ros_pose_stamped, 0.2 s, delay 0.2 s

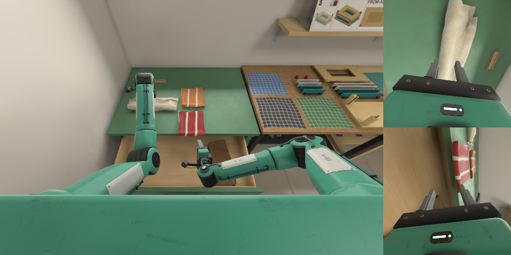R 488 -40 796, 87 13 -48, 49 -1 87, 62. L 754 253 875, 30 18 -94, 95 0 31, 40. Base. Head 0 55. Camera 128 0 1504, 57 0 -82, 0 -100 0
right_pose: {position: {x: 0.4882, y: -0.0398, z: 0.7962}, orientation: {x: 0.587, y: 0.630, z: 0.398, w: 0.317}}
right_gripper: {position: 0.0620}
left_pose: {position: {x: 0.7542, y: 0.2529, z: 0.8747}, orientation: {x: 0.686, y: 0.705, z: 0.172, w: 0.047}}
left_gripper: {position: 0.0399}
base: {forward: 0.0000, left: 0.0000, turn_left: 0.000}
head: {pan: 0.000, tilt: 0.961}

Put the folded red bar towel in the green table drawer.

right_pose: {position: {x: 0.5147, y: -0.0085, z: 0.7884}, orientation: {x: 0.546, y: 0.601, z: 0.448, w: 0.373}}
left_pose: {position: {x: 0.7543, y: 0.2532, z: 0.8745}, orientation: {x: 0.686, y: 0.705, z: 0.172, w: 0.047}}
base: {forward: 0.0001, left: 0.0001, turn_left: 0.000}
